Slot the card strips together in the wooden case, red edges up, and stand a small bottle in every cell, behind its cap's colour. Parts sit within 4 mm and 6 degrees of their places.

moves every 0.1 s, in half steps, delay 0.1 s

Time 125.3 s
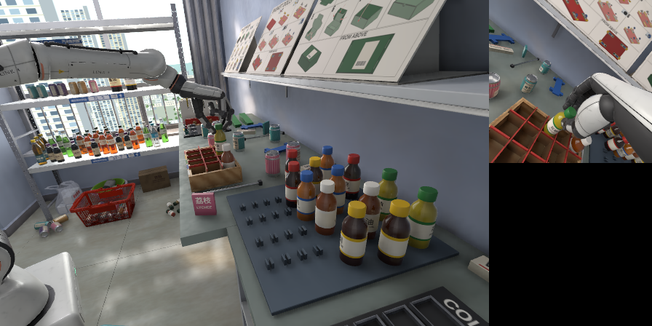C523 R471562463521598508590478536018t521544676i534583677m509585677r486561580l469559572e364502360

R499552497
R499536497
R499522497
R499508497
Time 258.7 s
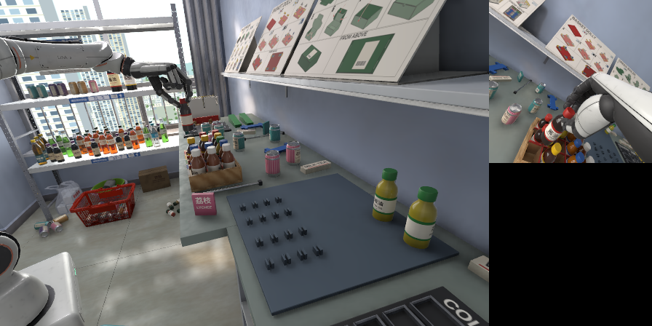C523 R437534480544589510587455519020t521544676i533585678m509585677r486561580l469559572e355501363

hold
R500498496
R501498492
hold
hold
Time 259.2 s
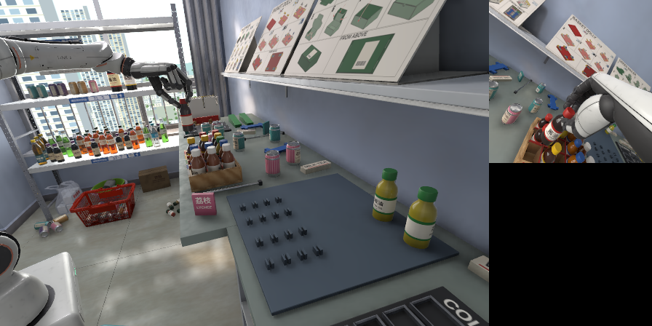C523 R437534480544589510587455519020t521544676i533585678m509585677r486561580l469559572e355501362

hold
R502512496502500501500t503518495m500494498
R503528497
R503546497503500499500
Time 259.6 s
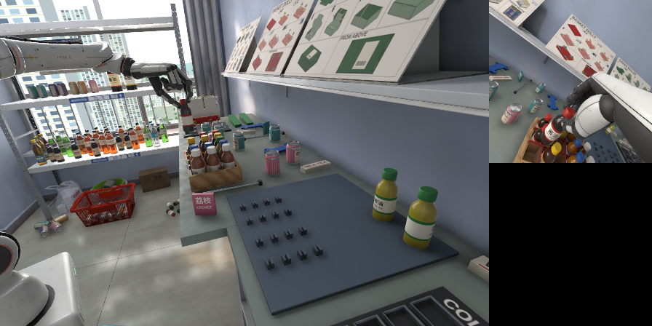C523 R437536480543590511588456519020t522544676i533585678m509586677r486561580l469559572e355501362

R501556498
R499564497
R499560497
R499552497
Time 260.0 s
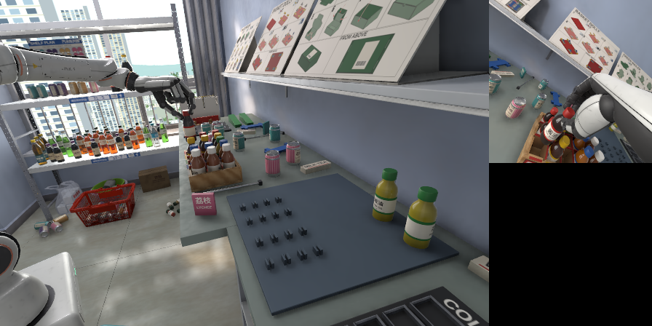C523 R438549480544589511587455518020t522544676i533586678m509586678r486561580l469559572e355501361

R500544496
R500546496
R501552498
R501552498
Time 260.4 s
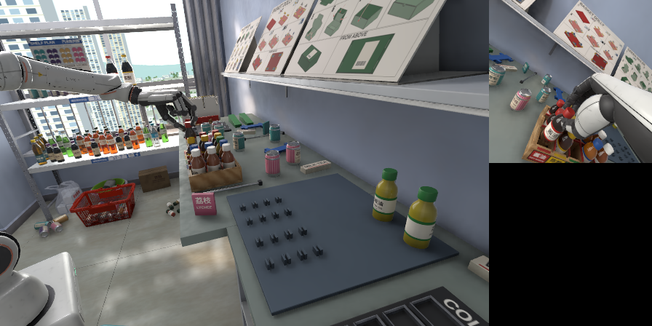C523 R438560480544589511587455518020t522544676i533586678m509586678r486561580l469559572e355501363

R499544497
R500530496
R499518497
R499506497
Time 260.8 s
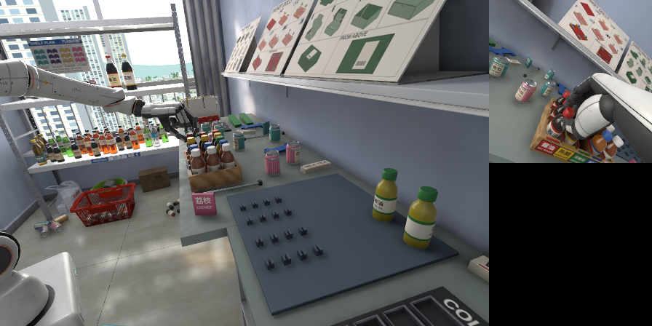C523 R438569480544589511587455518020t522544676i533586678m509586678r486561580l469559572e356502364

R499502497
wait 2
Rt500509498i499496499m500497499
R502500496t500499500i500499500m500499500
Ri500501500m500501500
R502498496t500498500i500501500m500502500
R500488496t500498500i500502500m500502500
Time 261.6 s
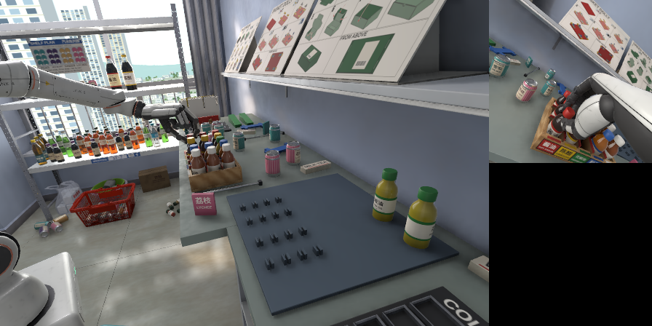C523 R438570480544589511587455519023t522542676i534588678m509587678r486561580l469559572e356502364

R500474496t500497500i500502500m500503500
R499466497t500492500i500510500m500509500r500497504l501498504
R502464496r500498504l500498505
R504464491t500497500i500506500r500497509l501498508
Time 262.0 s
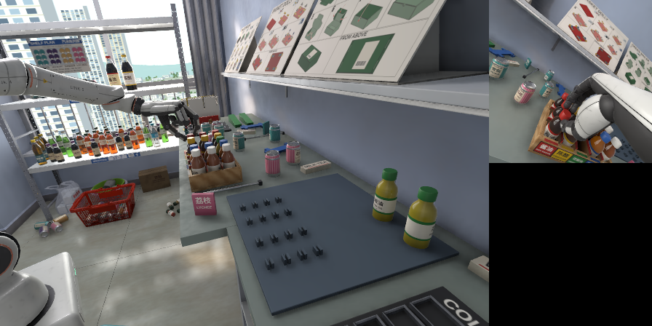C523 R438564480544589512587455518037t522536676i534595678m509594678r486559582l469557574e355501363

R510464480t500501500i500501500r500499506l501499506
R522462463l501499505
R535464447r500500503
R550466432r500499504l500500503
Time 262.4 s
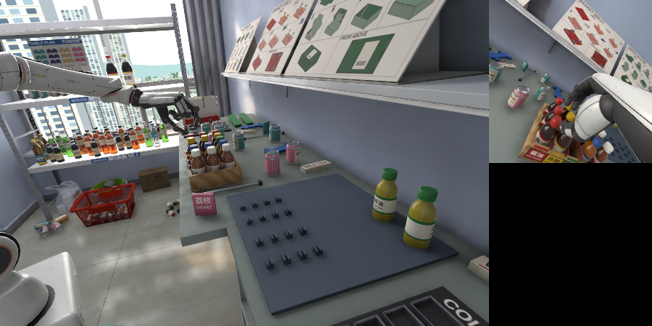C523 R441557474544589511587455518041t522535676i534598678m509597678r486558589l470556582e355500357

R561470419r500500503
R564474414r500500502
R565478412
R565480412501500498500
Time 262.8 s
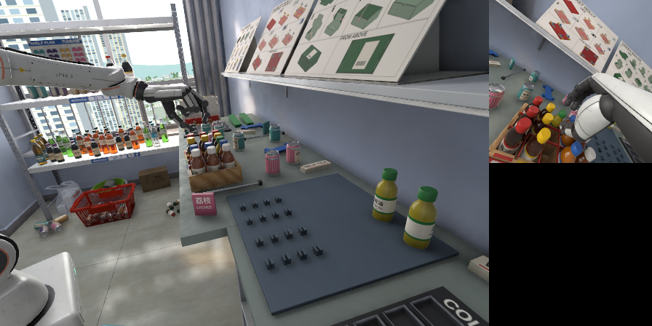C523 R454551458543589512587455519040t522536676i534598678m509597678r486558593l469556584e352499346

R566482413
R566482413499500497500
R564484414
R565484412499500497500
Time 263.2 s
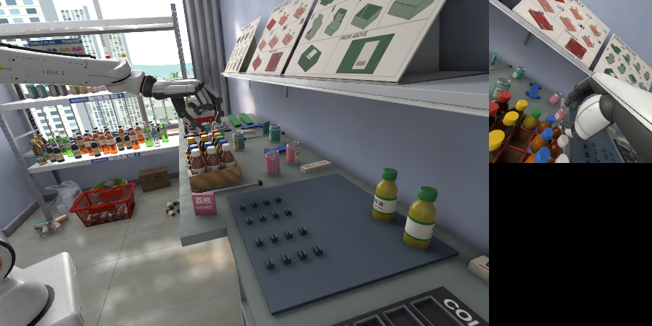C523 R469548439544589512587455520040t522536676i534598678m509597678r486557593l469556584e347499339

R566484413
R566482413
R566484413500500496500
R566484413
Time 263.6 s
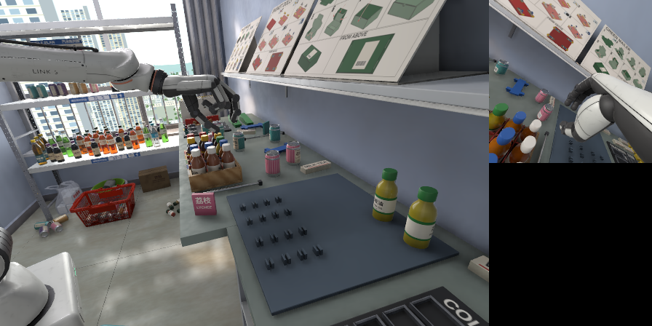C523 R484544421544589512587454520040t522536676i534598678m509597678r486557593l469556584e345499339

R566486413
R566488413
R566490413499500497500
R568492414
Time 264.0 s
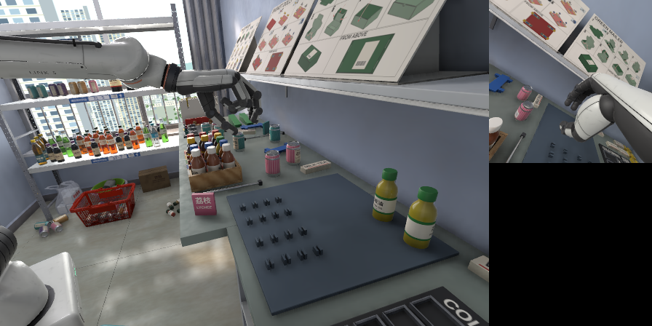C523 R498542402545588513586453521040t522536676i534598678m509597678r486557593l469556584e348499341

R568498414500500496500
R567504415
R567512415
R570526421499500497500
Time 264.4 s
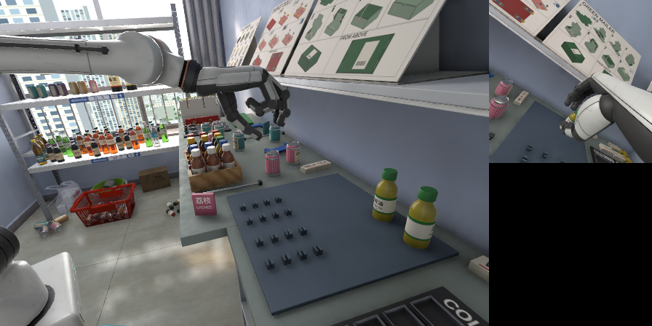C523 R514542384546588513585452522040t522536676i534598678m509597678r486557593l469556584e357499343

R568536424
R567546432502500496500
R568556440
R573564450500500496500
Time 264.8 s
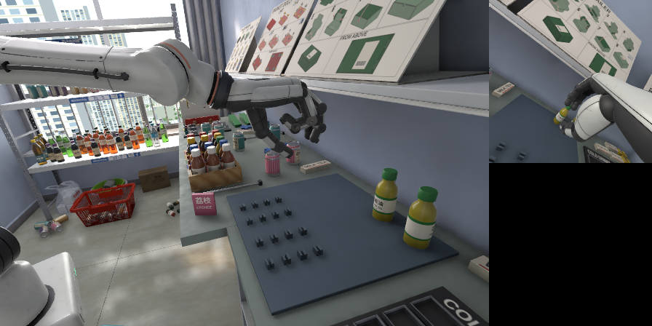C523 R529550368547587513585452522040t522536676i534598678m509597678r486557593l469556584e372501342

R572566463
R570558477
R568546493
R570526509
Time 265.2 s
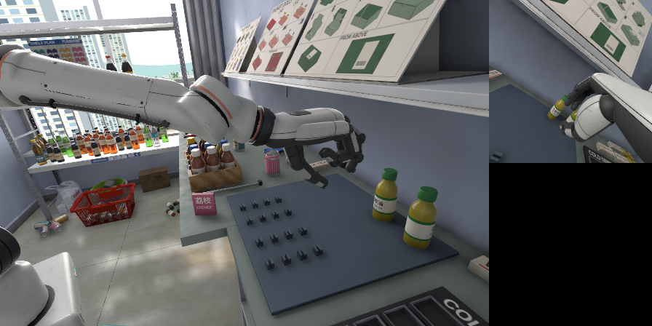C523 R545564360547587513584451522040t522536676i534598678m509597678r486557593l469556584e388507341

R570508520
R557492526
R539488525
R519488517
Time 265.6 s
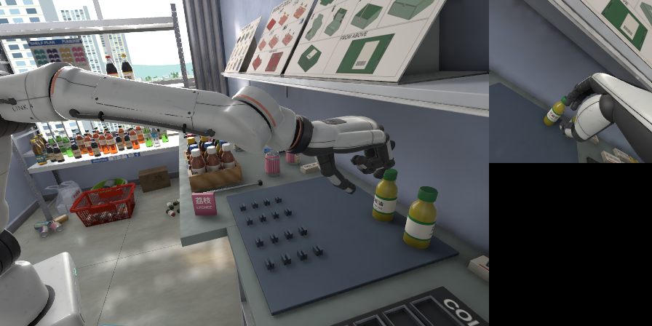C523 R559566363547587513584451522040t522536676i534598678m509597678r486557593l469556584e400514342

hold
hold
hold
hold
